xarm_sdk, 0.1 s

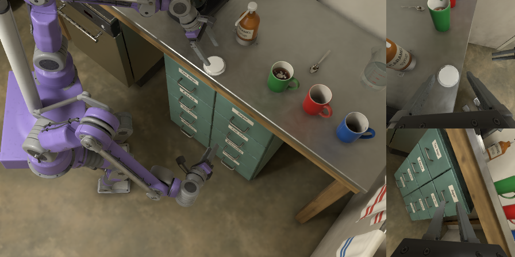R 495 -201 404, 45 78 -44, 66 4 75, 26. L 511 87 603, 44 -25 -86, -44 -90 4, 80. Camera 370 -714 1827, 4 39 -92, 100 -8 1
right.set_servo_cartesian([495.3, -201.1, 404.2, 120.0, -29.5, 134.1])
right.set_gripper_position(279)
left.set_servo_cartesian([510.9, 87.1, 602.8, 177.4, -30.2, -24.5])
left.set_gripper_position(850)

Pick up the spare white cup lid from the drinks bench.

right.set_servo_cartesian([515.8, -175.7, 361.3, 119.0, -22.4, 138.0])
left.set_servo_cartesian([519.9, 89.1, 589.0, 179.1, -27.9, -26.9])
